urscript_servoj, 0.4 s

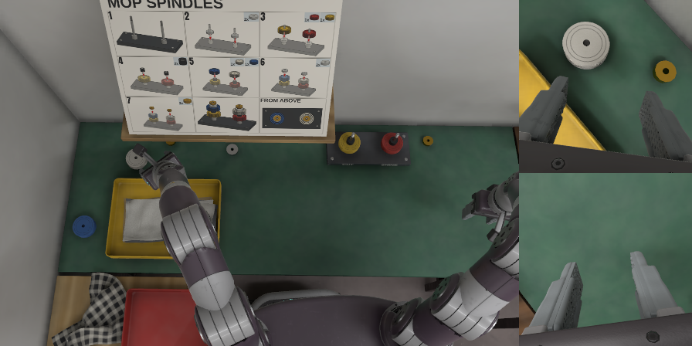R joints 42 19 4 117 0 40 -26, 318 -419 132, -1 0 -100, 26 96 0, 49. L joints 20 20 43 82 -97 9 -70, 542 401 67, 49 34 -80, 57 -82 0, 72. Torso joints 635. Base. Camera 79 144 1287, 32 -2 -95, -8 -100 -1
servoj([0.7282, 0.3287, 0.0745, 2.0404, -0.0023, 0.7029, -0.4595]) # right
rq_move(121) # right
servoj([0.3507, 0.3482, 0.7512, 1.4321, -1.6986, 0.1544, -1.2302]) # left
rq_move(61) # left
set_torso([0.635])
set_base([0.000, 0.000, 0.0000])

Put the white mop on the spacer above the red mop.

servoj([0.7282, 0.3283, 0.0745, 2.0408, -0.0031, 0.7029, -0.4588]) # right
servoj([0.4188, 0.6258, 0.4261, 1.4543, -1.5680, 0.1351, -1.3942]) # left
set_base([0.000, 0.000, -0.0001])
